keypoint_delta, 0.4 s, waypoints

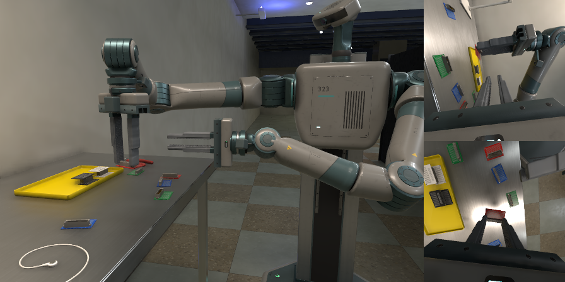R -217 169 725, 0 100 0, 85 0 -52, 43. L -110 137 805, -99 0 13, 0 -100 0, 19. Camera 274, 0 17 99, 100 0 0

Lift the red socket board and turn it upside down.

R516464562546500521457501480 L500500500
